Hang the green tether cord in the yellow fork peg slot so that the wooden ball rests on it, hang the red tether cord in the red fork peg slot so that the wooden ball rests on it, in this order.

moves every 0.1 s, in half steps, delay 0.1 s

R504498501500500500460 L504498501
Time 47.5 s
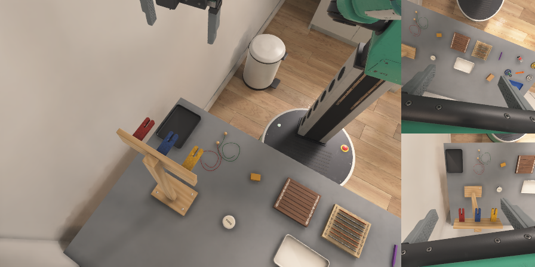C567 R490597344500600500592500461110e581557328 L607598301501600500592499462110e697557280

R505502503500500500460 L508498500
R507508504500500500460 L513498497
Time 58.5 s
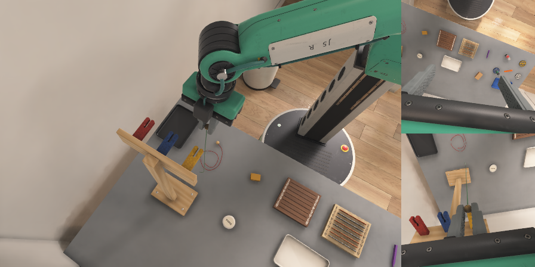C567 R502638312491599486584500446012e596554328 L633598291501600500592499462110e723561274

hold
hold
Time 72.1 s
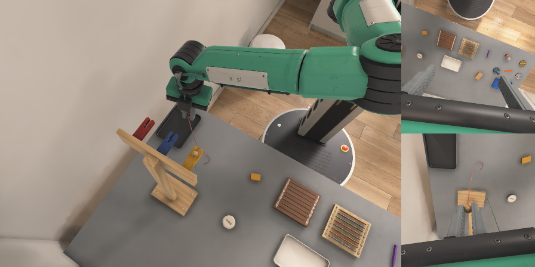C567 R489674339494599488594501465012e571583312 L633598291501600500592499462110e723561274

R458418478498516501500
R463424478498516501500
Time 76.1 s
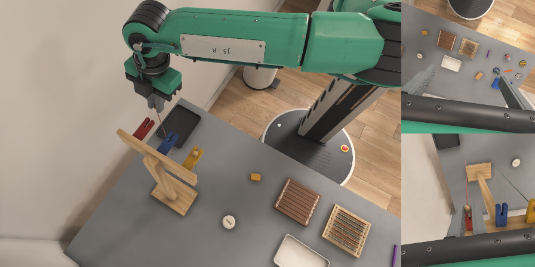C567 R472642328490598485585500447012e568576318 L633598291501600500592499462110e723561274

hold
hold
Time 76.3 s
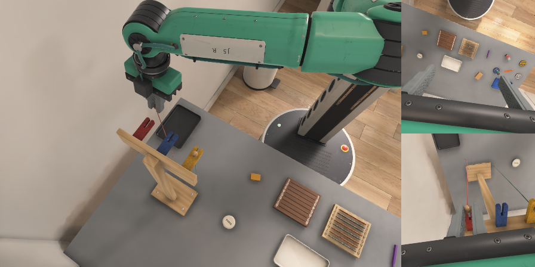C567 R472642328490598485585500447012e568576318 L633598291501600500592499462110e723561274

hold
hold
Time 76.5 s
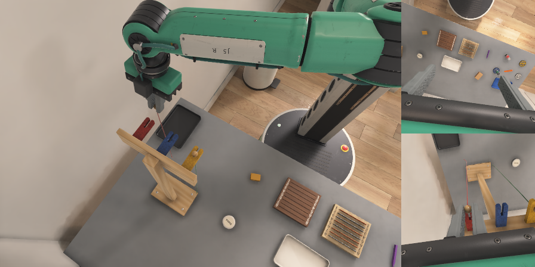C567 R472642328490598485585500447012e568576318 L633598291501600500592499462110e723561274

hold
hold
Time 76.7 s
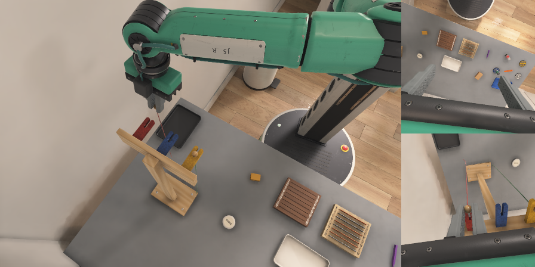C567 R472642328490598485585500447012e568576318 L633598291501600500592499462110e723561274

R500500500500502500500
R495502497
R490506489
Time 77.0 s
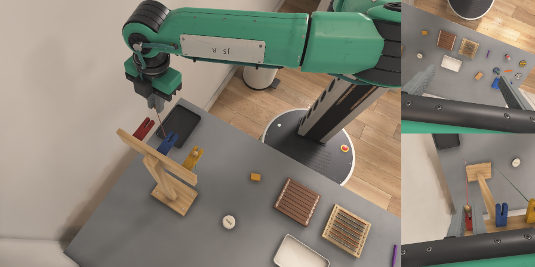C567 R472643328490598485585500447012e568576318 L633598291501600500592499462110e723561274

R486510484500502500500
R484508481
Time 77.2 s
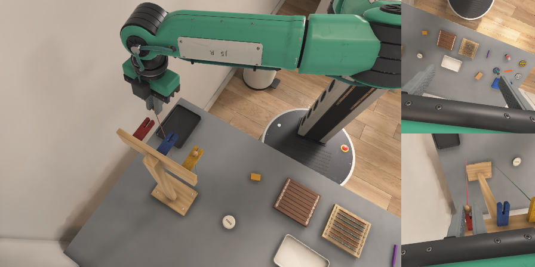C567 R471643327490598485584500446012e567577318 L633598291501600500592499462110e723561274

R485506479
R489502480500500500500
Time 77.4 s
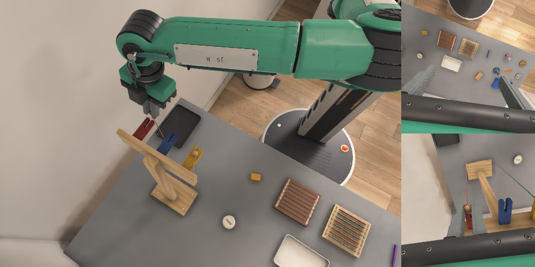C567 R469645325490598485584500446012e566578317 L633598291501600500592499462110e723561274

R491502481
R493502481
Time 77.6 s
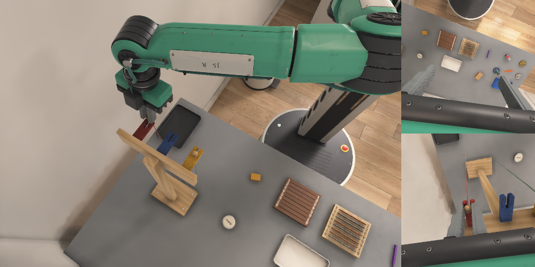C567 R467645323491598486584500446012e564579317 L633598291501600500592499462110e723561274

R494504484
R496504491
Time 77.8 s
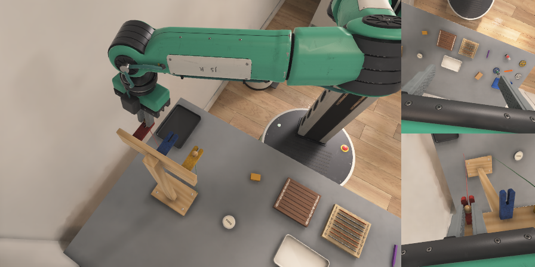C567 R466646320491599486584500446012e563580317 L633598291501600500592499462110e723561274

R499504496
R500502500
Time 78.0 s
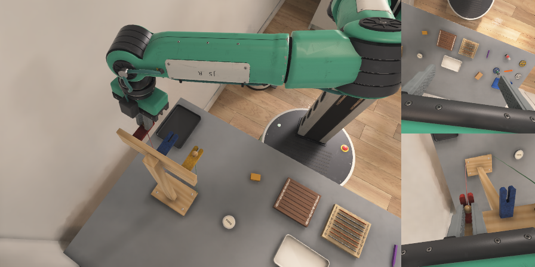C567 R465647319491599486584500446012e563581317 L633598291501600500592499462110e723561274

R501500502
hold
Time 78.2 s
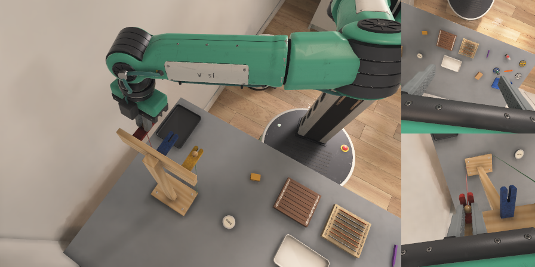C567 R465647319491598486584500446012e563582317 L633598291501600500592499462110e723561274

hold
hold
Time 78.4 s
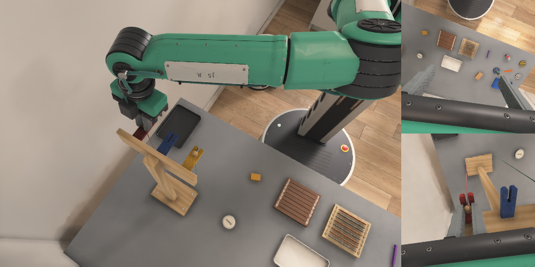C567 R465647319491598485584500446012e563582317 L633598291501600500592499462110e723561274

hold
hold
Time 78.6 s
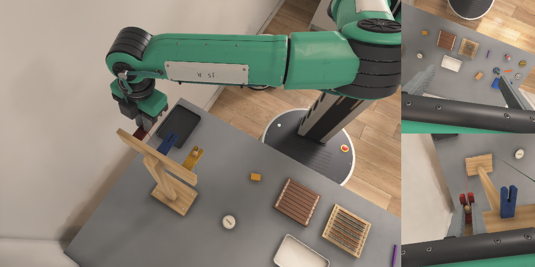C567 R465647319491598485584500446012e563582317 L633598291501600500592499462110e723561274

hold
R504498501500500500515
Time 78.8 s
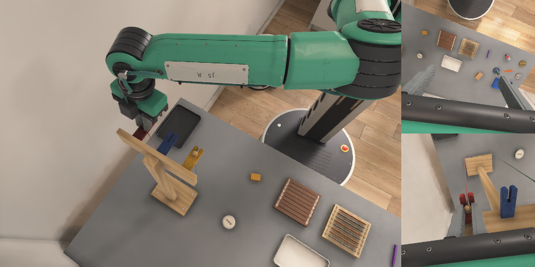C567 R465647319491598485584500446012e563582317 L633598291501600500592499462110e723561274

hold
hold
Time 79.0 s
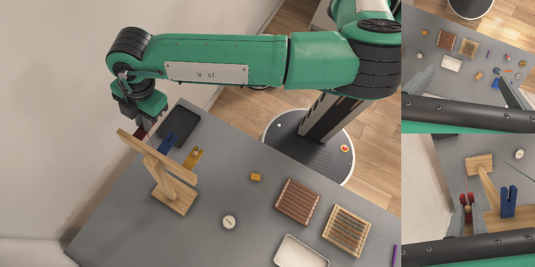C567 R465647319491598485584500446024e563582317 L633598291501600500592499462110e723561274

hold
hold
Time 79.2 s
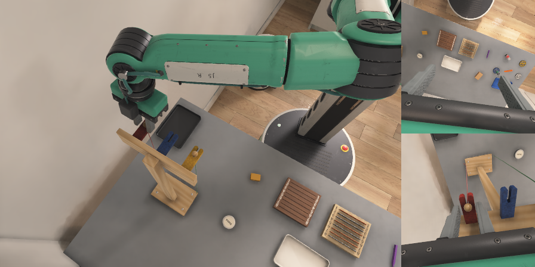C567 R465647319491599486584500446027e563582317 L633598291501600500592499462110e723561274

R503494503
R505488505
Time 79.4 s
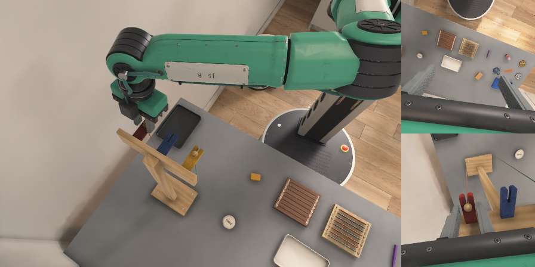C567 R465647319491599486584500446027e563582317 L633598291501600500592499462110e723561274

R508482510
R512474516500500500540
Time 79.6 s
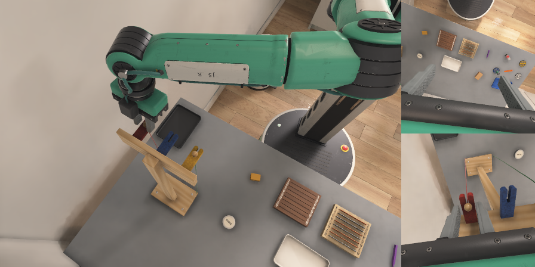C567 R465647319491599486584500446027e563581317 L633598291501600500592499462110e723561274

R517466523500500500540
R521458530500500500528
